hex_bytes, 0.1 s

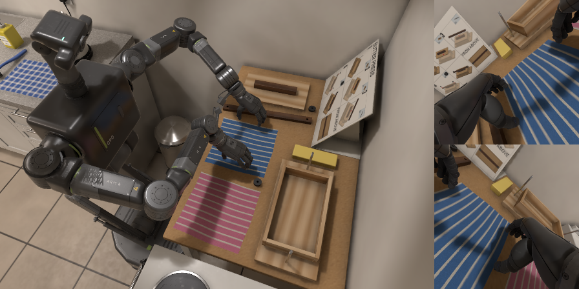R 9 989 634, 0 100 0, 97 0 -26, 75, tips 15 2 124, 21 92 125, 4 92 125, -12 92 122, -27 92 108. L 75 990 827, -1 100 0, -91 -1 41, 75, tips 15 -2 124, 21 -92 125, 4 -92 125, -12 -93 122, -28 -92 108. Base. Camera 1045, -5 81 58, 100 6 0

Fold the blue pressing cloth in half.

7FF802808800800800373800800800800800800800800800800800800800800800800800800800800800371800800800800800800800800800800800800800800800800800800
